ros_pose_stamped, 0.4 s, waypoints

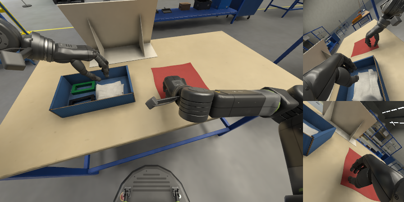R 505 -68 20, 32 4 -95, 94 11 32, 16, tips 15 31 125, 21 62 125, 4 62 125, -12 63 121, -27 65 109. L 507 188 118, 8 -24 -97, -55 80 -24, 16, tips 15 -32 125, 21 -62 126, 4 -62 125, -12 -62 122, -28 -65 109. Base. Head 0 39. Camera 213 1 373, 58 0 -82, 0 -100 0
right_pose: {position: {x: 0.5049, y: -0.0681, z: 0.0204}, orientation: {x: 0.656, y: 0.737, z: 0.122, w: 0.106}}
right_gripper: {position: 0.0157}
right_thumb: {thumb_x: 0.0153, thumb_y: 0.0314, thumb_z: 0.1246}
right_index: {index_x: 0.0211, index_y: 0.0620, index_z: 0.1251}
right_middle: {middle_x: 0.0041, middle_y: 0.0623, middle_z: 0.1251}
right_ring: {ring_x: -0.0123, ring_y: 0.0626, ring_z: 0.1213}
right_little: {little_x: -0.0272, little_y: 0.0645, little_z: 0.1094}
left_pose: {position: {x: 0.5066, y: 0.1878, z: 0.1180}, orientation: {x: -0.292, y: 0.948, z: -0.126, w: 0.006}}
left_gripper: {position: 0.0156}
left_thumb: {thumb_x: 0.0149, thumb_y: -0.0317, thumb_z: 0.1248}
left_index: {index_x: 0.0209, index_y: -0.0623, index_z: 0.1257}
left_middle: {middle_x: 0.0041, middle_y: -0.0623, middle_z: 0.1253}
left_ring: {ring_x: -0.0123, ring_y: -0.0624, ring_z: 0.1218}
left_little: {little_x: -0.0278, little_y: -0.0646, little_z: 0.1094}
base: {forward: 0.0000, left: 0.0000, turn_left: 0.000}
head: {pan: 0.000, tilt: 0.682}

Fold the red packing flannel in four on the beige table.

right_pose: {position: {x: 0.5042, y: -0.0668, z: 0.0222}, orientation: {x: 0.655, y: 0.739, z: 0.117, w: 0.104}}
right_gripper: {position: 0.0285}
right_thumb: {thumb_x: 0.0163, thumb_y: 0.0194, thumb_z: 0.1256}
right_index: {index_x: 0.0212, index_y: 0.0621, index_z: 0.1251}
right_middle: {middle_x: 0.0041, middle_y: 0.0627, middle_z: 0.1251}
right_ring: {ring_x: -0.0123, ring_y: 0.0632, ring_z: 0.1213}
right_little: {little_x: -0.0272, little_y: 0.0649, little_z: 0.1094}
left_pose: {position: {x: 0.5115, y: 0.1767, z: 0.1201}, orientation: {x: -0.313, y: 0.941, z: -0.125, w: 0.004}}
left_gripper: {position: 0.0170}
left_thumb: {thumb_x: 0.0151, thumb_y: -0.0316, thumb_z: 0.1248}
left_index: {index_x: 0.0209, index_y: -0.0624, index_z: 0.1257}
left_middle: {middle_x: 0.0042, middle_y: -0.0624, middle_z: 0.1253}
left_ring: {ring_x: -0.0122, ring_y: -0.0625, ring_z: 0.1217}
left_little: {little_x: -0.0278, little_y: -0.0647, little_z: 0.1094}
base: {forward: 0.0000, left: -0.0005, turn_left: 0.000}
